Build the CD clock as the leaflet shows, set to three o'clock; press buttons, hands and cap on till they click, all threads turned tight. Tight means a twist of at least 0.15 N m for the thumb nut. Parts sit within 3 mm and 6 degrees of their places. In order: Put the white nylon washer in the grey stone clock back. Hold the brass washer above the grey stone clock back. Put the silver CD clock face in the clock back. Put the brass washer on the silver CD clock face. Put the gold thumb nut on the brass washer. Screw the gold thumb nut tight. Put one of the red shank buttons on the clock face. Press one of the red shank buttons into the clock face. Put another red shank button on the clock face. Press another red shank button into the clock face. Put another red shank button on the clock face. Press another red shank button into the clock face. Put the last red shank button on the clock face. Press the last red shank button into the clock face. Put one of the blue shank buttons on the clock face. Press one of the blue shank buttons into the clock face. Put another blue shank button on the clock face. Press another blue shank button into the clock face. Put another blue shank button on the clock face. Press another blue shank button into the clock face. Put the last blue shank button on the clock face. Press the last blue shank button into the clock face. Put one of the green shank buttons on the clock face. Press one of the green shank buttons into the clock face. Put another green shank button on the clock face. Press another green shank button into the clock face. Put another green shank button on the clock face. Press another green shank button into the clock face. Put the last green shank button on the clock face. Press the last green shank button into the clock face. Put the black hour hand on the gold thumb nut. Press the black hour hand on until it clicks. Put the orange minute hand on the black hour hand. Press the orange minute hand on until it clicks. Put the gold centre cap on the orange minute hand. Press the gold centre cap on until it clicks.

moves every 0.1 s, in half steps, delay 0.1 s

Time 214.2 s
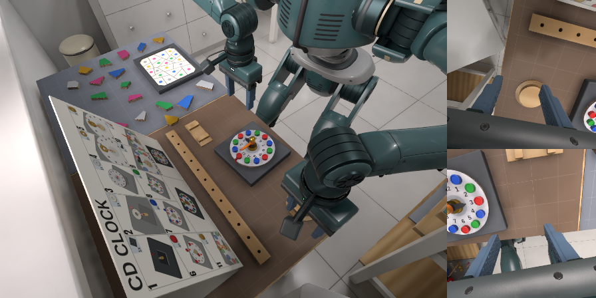C554 R505622383500600499436501577070e457546439 L533622294500600500443500582065e608572307

R497500516
hold
hold
hold
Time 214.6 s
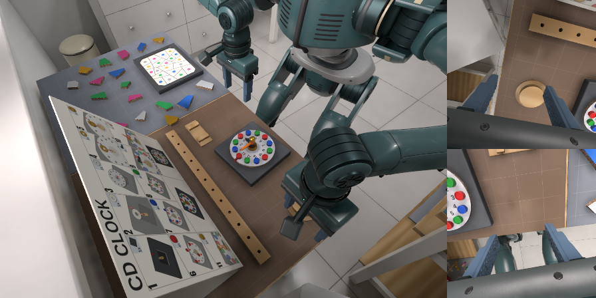C554 R504621386500600500436500577070e456546440 L533622294500600500443500582070e608572307

hold
hold
hold
hold
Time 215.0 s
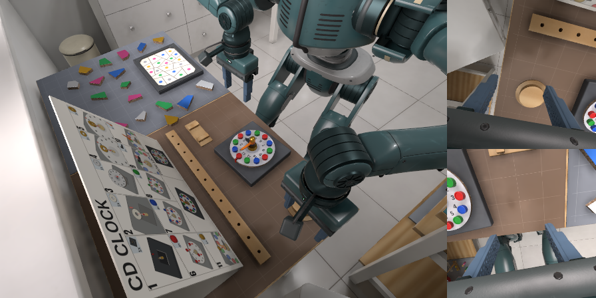C554 R504621386500600500436500577070e456546440 L533622294500600500443500582070e608572307

hold
hold
hold
hold
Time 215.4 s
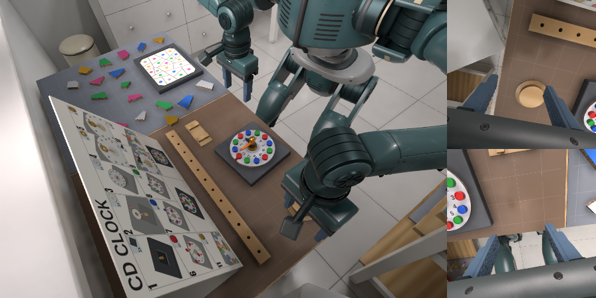C554 R504621386500600500436500577070e456546440 L533622294500600500443500582070e608572307

done
